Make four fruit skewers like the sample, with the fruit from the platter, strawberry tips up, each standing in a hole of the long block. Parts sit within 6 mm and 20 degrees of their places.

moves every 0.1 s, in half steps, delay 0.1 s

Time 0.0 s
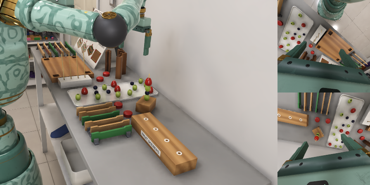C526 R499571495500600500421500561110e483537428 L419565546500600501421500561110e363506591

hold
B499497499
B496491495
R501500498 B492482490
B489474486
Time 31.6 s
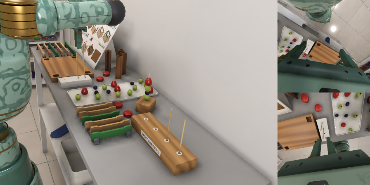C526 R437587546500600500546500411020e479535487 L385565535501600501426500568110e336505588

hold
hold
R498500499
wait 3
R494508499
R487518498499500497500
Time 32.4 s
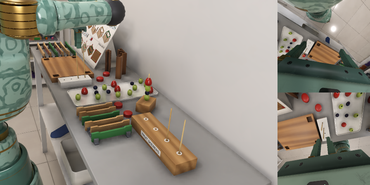C526 R436588546500600500546500411020e479535488 L385565535501600501426500568110e336505588

R487536498501500494500
R494552499503500490500e489534508
R498564499502500492500e492548503
R503566499
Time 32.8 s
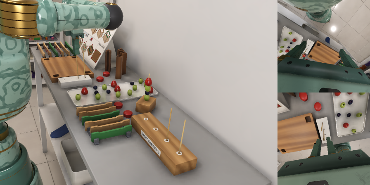C526 R435598546505600501546498411020e477542489 L385565535501600501426500568110e336505588

R503554499
R503532499
R500514500
hold
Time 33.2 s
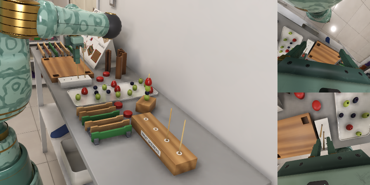C526 R435606546505600501546498411020e476548488 L385565535501600501426500568110e336505588

hold
R501498498500500500480
hold
hold
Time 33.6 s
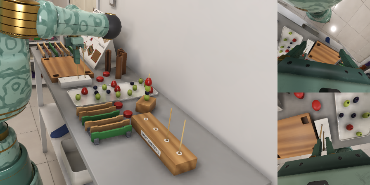C526 R435606546505600501546498411003e476548488 L385565535501600501426500568110e336505588

hold
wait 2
R498484499
R498468499
R499452497
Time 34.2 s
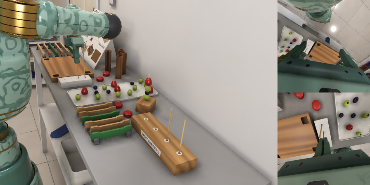C526 R435604546505600501546498411003e477545489 L385565535501600501426500568110e336505588

R504444491
R522448469
R545460446
R562472428499500502500
